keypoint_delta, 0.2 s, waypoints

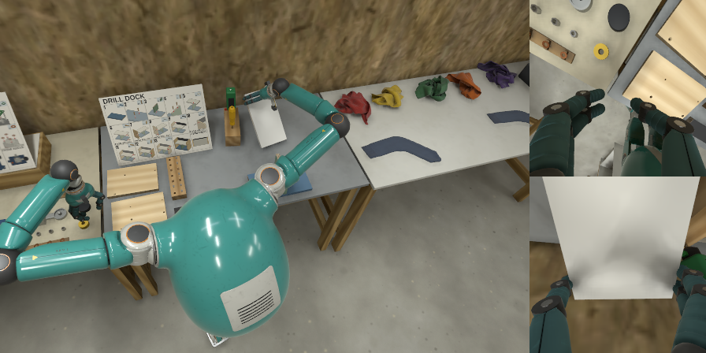R 53 1071 1237, -31 74 59, -88 1 -48, 126, tips 0 -70 147, 12 81 141, -12 81 142. L -546 1092 606, 0 100 -1, 70 0 72, 35, tips 0 26 145, 12 -26 146, -12 -25 146. Base. Camera 1235, 5 81 58, 100 -7 0

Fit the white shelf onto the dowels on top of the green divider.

R509491482457475519485472502t500551502i500464509m500458509 L500500500503500503497500497t500501500i500499500m500499500 B500500500
